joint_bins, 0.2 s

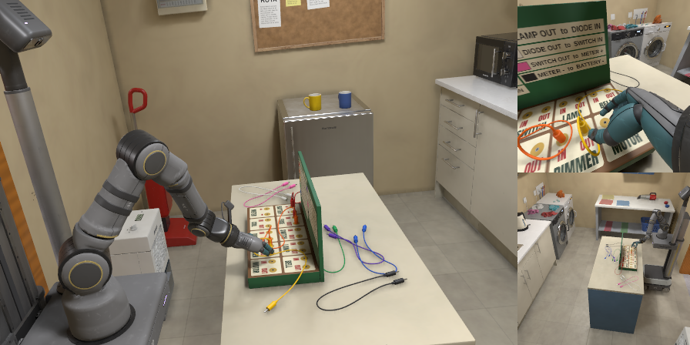R joints -21 32 28 125 59 -44 29, 439 294 80, 39 63 -68, 76 -63 -15, 18, tips 13 18 104, 12 61 105, 5 37 61. Torso joints 544. Base. Camera 461 -809 756, -2 93 -37, 100 -2 -9

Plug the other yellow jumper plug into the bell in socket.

158 107 135 139 94 173 159 55 128 128 128 128 128 128 128 128 128 128 128 128 128
